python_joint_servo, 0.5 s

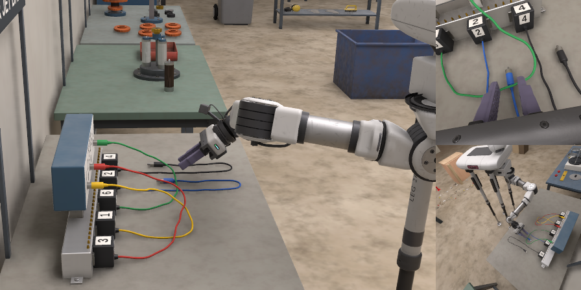R joints 26 97 107 94 135 88 -110, 579 -563 63, 75 -24 -61, -31 -95 0, 28. Torso joints 585. Base. Camera 1155 1042 760, -36 -86 -35, -93 38 3
arm.servo_j([0.459, 1.698, 1.860, 1.645, 2.348, 1.531, -1.914])
arm.gripper.move(0.028)
torso.move(0.585)
base.move(0.000, 0.000, 0.000)

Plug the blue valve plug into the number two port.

arm.servo_j([0.442, 1.643, 1.811, 1.452, 2.223, 1.401, -1.730])
